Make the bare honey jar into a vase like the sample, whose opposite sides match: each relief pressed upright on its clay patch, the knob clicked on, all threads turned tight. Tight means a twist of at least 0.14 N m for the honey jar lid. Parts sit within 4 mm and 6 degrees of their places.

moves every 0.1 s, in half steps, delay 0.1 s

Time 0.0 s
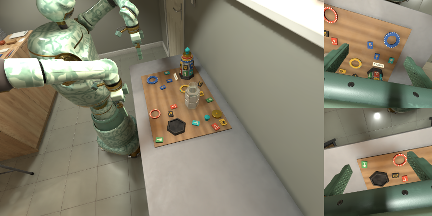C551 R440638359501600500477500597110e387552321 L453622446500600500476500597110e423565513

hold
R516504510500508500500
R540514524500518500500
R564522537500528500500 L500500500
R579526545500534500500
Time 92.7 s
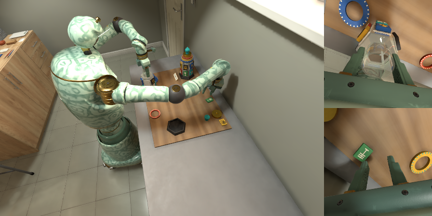C551 R555682411483598511406481527038e502631366 L457661446500600500542500409052e419602508

R526522494480596484500
R516520494484578486500
R508516498490558488500
R504510498496532494500
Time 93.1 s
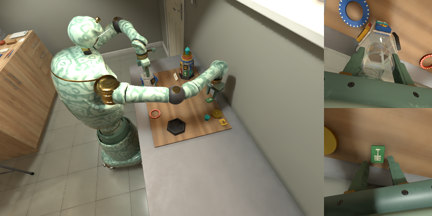C551 R560686409497600502442497582038e502634367 L457661446500600500542500409052e419602508

hold
R500500500500502500500
hold
hold
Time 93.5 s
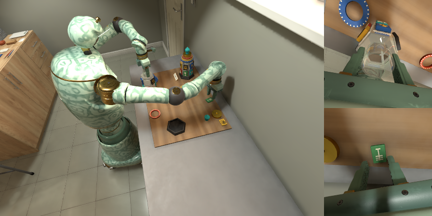C551 R561688409500600500455500589038e502635367 L457661446500600500542500409052e419602508

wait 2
R496522502500508500507
R492544502500516500500
R494546502500514500500
R498532500
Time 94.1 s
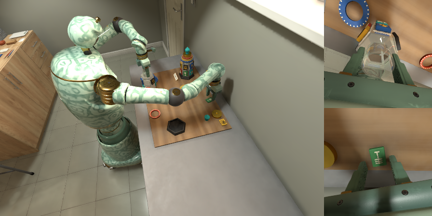C551 R560691409500600500458500591045e502637367 L457661446500600500542500409052e419602508

R500514500
hold
R500500500
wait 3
R500500500500500500460
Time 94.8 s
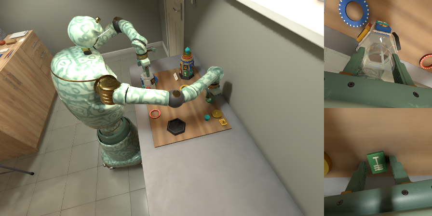C551 R560697409500600500463500593045e501639367 L457661446500600500542500409052e419602508

R500500500500500500460
R500500500500500500460
R500500500500500500490
R500486498500500500490
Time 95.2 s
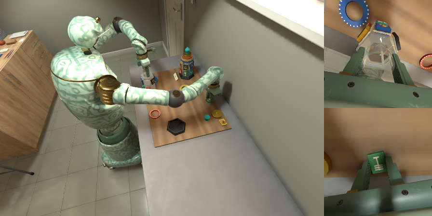C551 R560697409500600500463500593031e501639367 L457661446500600500542500409052e419602508

R500462498500500500490
R498452496500482500500
R494464494500454502500
R486480486500430502500
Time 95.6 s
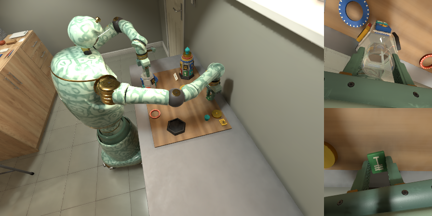C551 R560690409500600500458500591031e502636366 L457661446500600500542500409052e419602508

R476486478500414502500
R470492474500408502500
R470500474500406502500
R476506478500416502500
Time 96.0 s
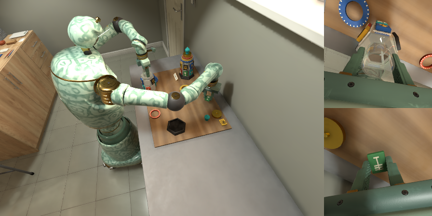C551 R555687405500600500415500553031e501634357 L457661446500600500542500409052e419602508

R486510486500436502500
R494508496500458500500
hold
R500500500500496500500
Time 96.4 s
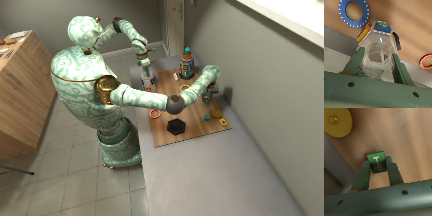C551 R552689402500600500400500505031e500633352 L457661446500600500542500409052e419602508

hold
R500500500
R500512500500500500500
R500532498
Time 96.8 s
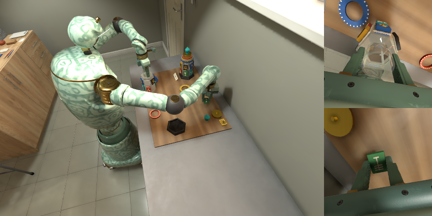C551 R552689402500600500400500505031e500633352 L457661446500600500542500409052e419602508

R500540498
R500536498
R500522500
hold
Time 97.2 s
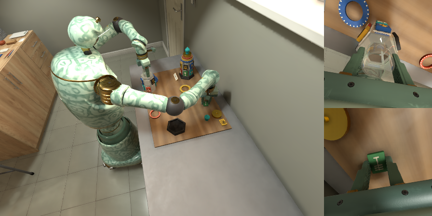C551 R552696402500600500400500505031e499636353 L457661446500600500542500409052e419602508

hold
R498504500500500500514
hold
hold
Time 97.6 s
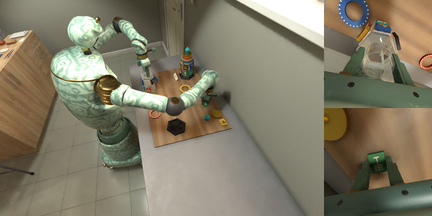C551 R552696402501600500400501505031e499637352 L457661446500600500542500409052e419602508

hold
R500494500
R500474500
R500456500500494500500
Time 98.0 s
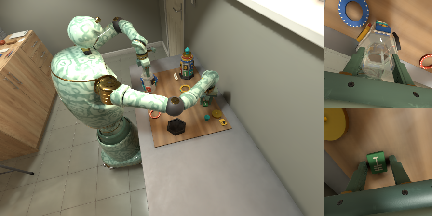C551 R552696402500600500400500505045e499637352 L457661446500600500542500409052e419602508

R500464498496466502500
R500484498492434504500
R500494500492412504500
R500494500492402506500
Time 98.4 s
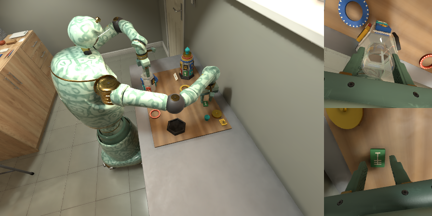C551 R552690402500600497402499481045e500633353 L457661446500600500542500409052e419602508

R500492500490396508500
R500492502490396510500
R500492502490398512500
R500494502490398514500
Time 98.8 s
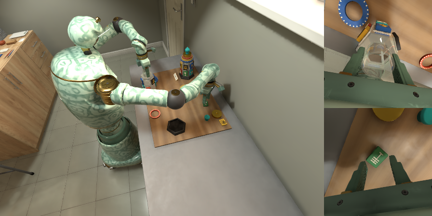C551 R552689402499600490440492420045e501629356 L457661446500600500542500409052e419602508

R500494502490396516500
R500494502490396518500
R500494502492398520500
R500494502492400520500
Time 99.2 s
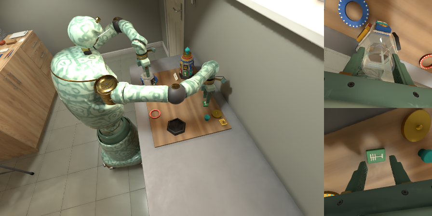C551 R552688403499598481521482404045e502625361 L457661446500600500542500409052e419602508

R500494502490398522500
R500496500490398526500
R502498500490400528500
R500500498492404528500
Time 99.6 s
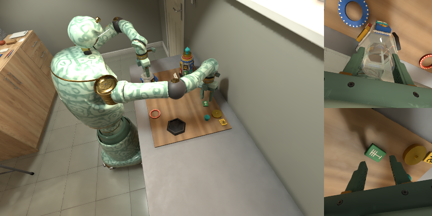C551 R552687403499597475577485438045e503622365 L457661446500600500542500409052e419602508

R500500500494422524500
R500500498494444518500
R500500500496468510500
hold
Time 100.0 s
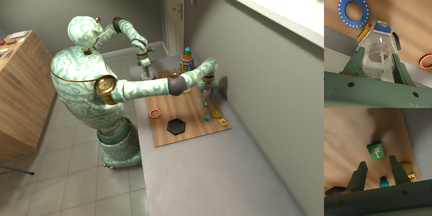C551 R552687403499595469600498490045e503620369 L457661446500600500542500409052e419602508

hold
hold
R498524496500502500500
R498546492502502500500
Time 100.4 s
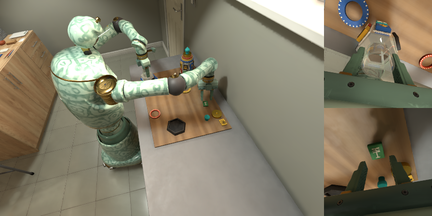C551 R552687403499595469600500496045e503620370 L457661446500600500542500409052e419602508

R498546492
R498530494
R498514498
R500504500
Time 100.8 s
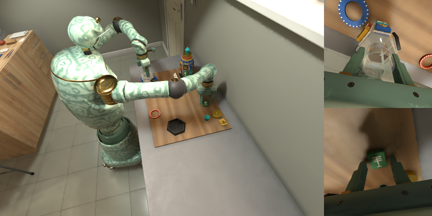C551 R552696401498595469600500495045e503624369 L457661446500600500542500409052e419602508

hold
hold
R500500500500500500460
R500500500500500500460
R500500500500500502469
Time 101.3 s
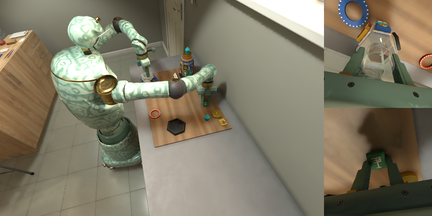C551 R552696401498595470600500495031e503625369 L457661446500600500542500409052e419602508

hold
R500486500
R500462500
R488446506510494512500
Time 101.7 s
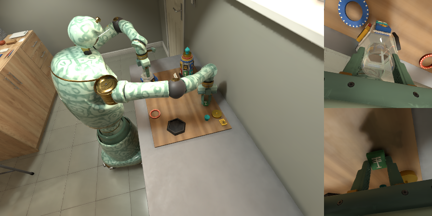C551 R552694401498595470600501495031e503624369 L457661446500600500542500409052e419602508

R466448516528480534500
R434462529547468549500
R400476543559462553500
R377490551561462549500
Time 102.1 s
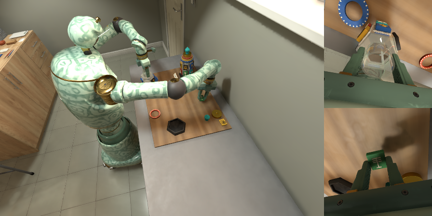C551 R542685406478597490596523514031e502620364 L457661446500600500542500409052e419602508

R367500556559466545500
R365508556556472539500
R367510556556476535500
R369512554556478531500
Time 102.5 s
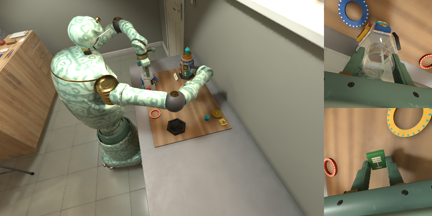C551 R515685417450584520579536549031e500626351 L457661446500600500542500409052e419602508

R369514556558480529500
R371512557564482527500
R373508559570482527500
R391504553568486525500e484554492
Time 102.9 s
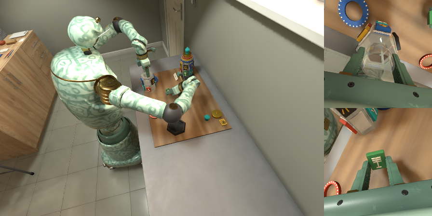C551 R492688427433563539566526571031e496637343 L457661446500600500542500409052e419602508

R420500543560492521500e488548502
R452498529542496516500
R478498512520498508500
R494500502506500502500
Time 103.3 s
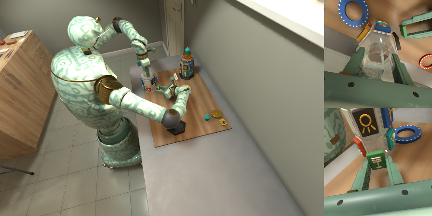C551 R474688436422531554557502582031e494647342 L457661446500600500542500409052e419602508

R500500500
hold
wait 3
R498502500
hold
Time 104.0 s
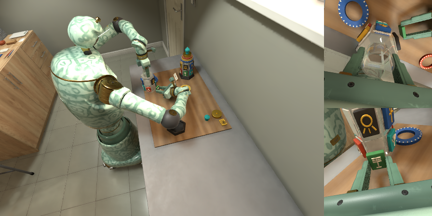C551 R474688437422531554557501582031e493647342 L457661446500600500542500409052e419602508

hold
hold
R486496510502500502500
R474492520504498502500
